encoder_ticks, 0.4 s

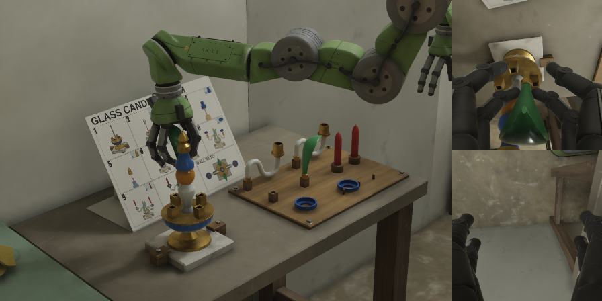R joints 37 -20 67 68 67 -156 -56, 390 -423 975, 0 0 -100, 6 100 0, 126, tips 18 -74 147, 18 74 147, -18 74 147, -18 -74 147. L joints 27 23 65 6 39 -123 96, 540 445 981, -11 1 -99, -16 -99 1, 46, tips 19 31 147, 18 -31 147, -18 -15 144, -18 14 144. Torso joints 787. Base. Camera -709 1431 1692, 68 -62 -40, -68 -73 -3
2464,1823,2813,2824,2811,275,1407,126,18,-74,147,18,74,147,-18,74,147,-18,-74,147,2353,2313,2785,2113,2495,653,3143,46,19,31,147,18,-31,147,-18,-15,144,-18,14,144,787,0,0,2048

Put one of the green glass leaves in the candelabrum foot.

2464,1824,2812,2823,2811,275,1407,126,18,-74,147,18,74,147,-18,74,147,-18,-74,147,2391,2355,2725,2107,2469,698,3176,47,19,31,147,18,-32,147,-18,0,137,-18,-1,137,787,0,0,2048
